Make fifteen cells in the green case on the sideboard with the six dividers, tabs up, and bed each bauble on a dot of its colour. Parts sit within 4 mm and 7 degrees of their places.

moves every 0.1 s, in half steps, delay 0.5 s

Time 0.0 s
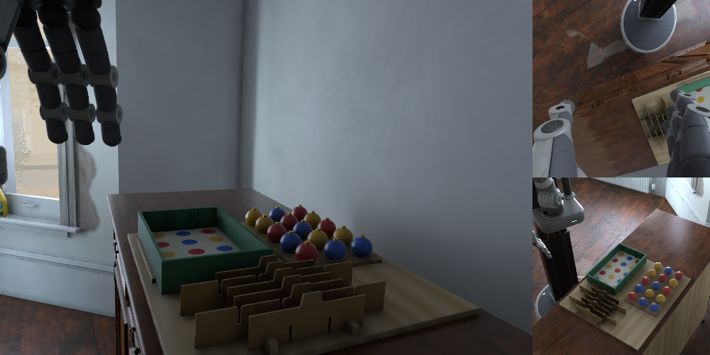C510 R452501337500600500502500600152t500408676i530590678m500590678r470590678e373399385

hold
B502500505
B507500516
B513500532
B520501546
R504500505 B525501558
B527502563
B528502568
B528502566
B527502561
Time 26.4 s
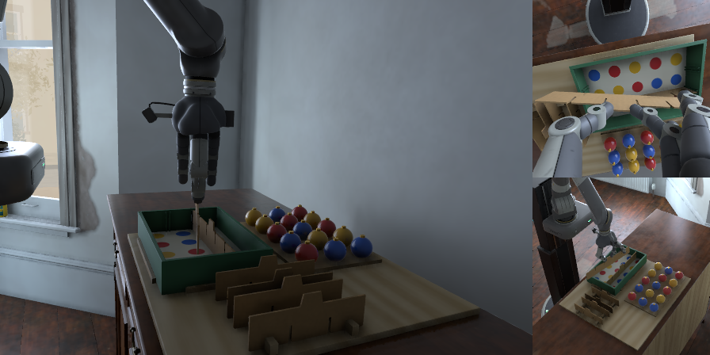C510 R470533438499600504478496597025t500475676i530601674m500524678r470594677e401398417

R496510506
hold
hold
hold
R502502499
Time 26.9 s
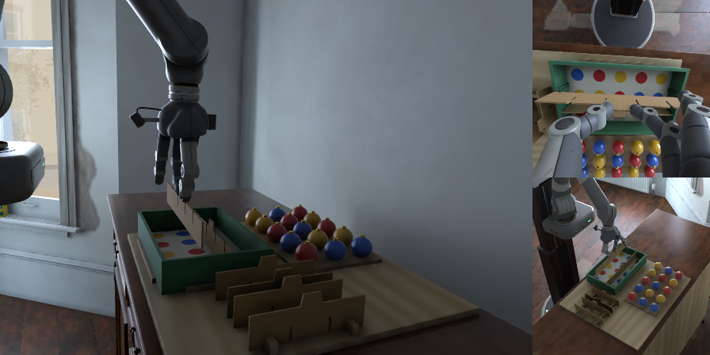C510 R461536448498600505458495590025t500475676i530601674m500524678r470594677e397397420

R504506498501502502500
R502508499
R502510499
R500510500
R500510500
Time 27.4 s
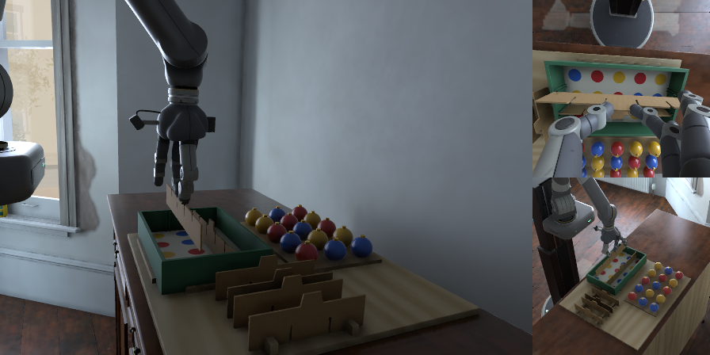C510 R461537448498600505458495591025t500475676i530601674m500524678r470594677e398397420

R500510500
R501508497
R501504493
R500504496497500499500
R498506501494500496500
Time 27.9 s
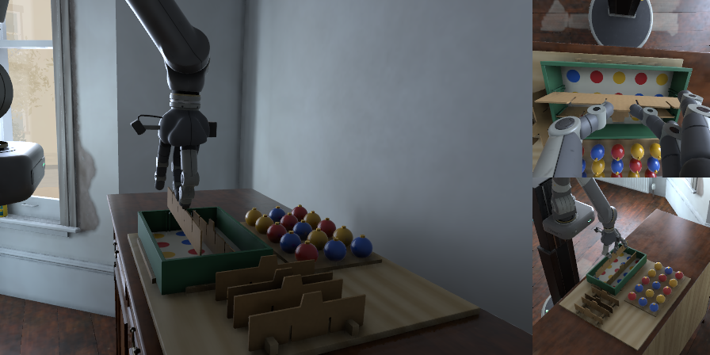C510 R461540448497600505459494591025t500475676i530601674m500524678r470594677e401398420

R498510505492500497500
R498510505494500496500
R499508503
R498508501
R500510500
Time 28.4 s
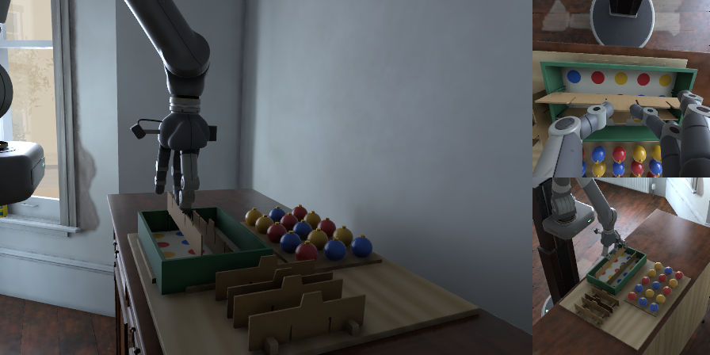C510 R462542447498600504459496591025t500475676i530601674m500524678r470594677e403398420

R501510502
R501510502
R500510500
R500510500
R500510500
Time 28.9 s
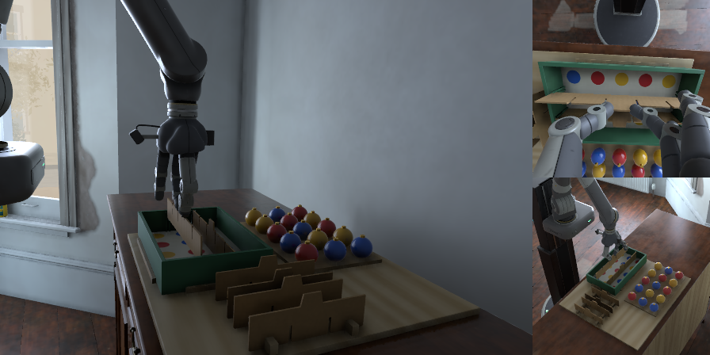C510 R461545448500600500459500591025t500475676i530601674m500524678r470594677e404399421

R500510500
R500510500
R500512500
R499512498
R499510498
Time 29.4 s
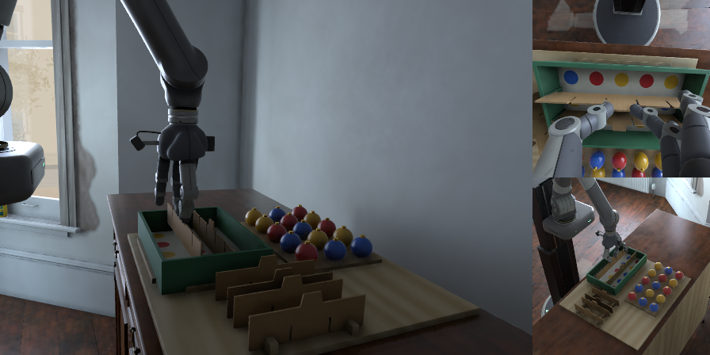C510 R461548448500600500459500591025t500475676i530601674m500524678r470594677e407400422

R500510500
R500510500
R500510500
R498510501
R498508501
